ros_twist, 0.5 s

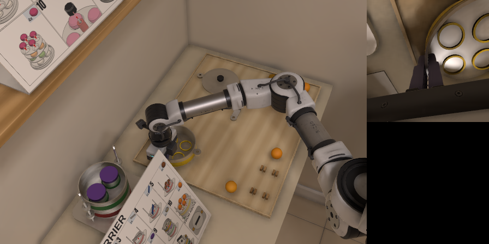R 788 -42 894, 0 0 -100, 7 -100 0, 4. Base. Camera 329 495 1954, 36 -52 -78, -85 -52 -5

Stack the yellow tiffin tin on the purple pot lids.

twist: {linear: {x: 0.000, y: 0.001, z: 0.075}, angular: {x: 0.00, y: 0.00, z: 0.00}}
gripper: {position: 0.000}
cmd_vel: {linear: {x: 0.000, y: 0.000}, angular: {z: 0.000}}
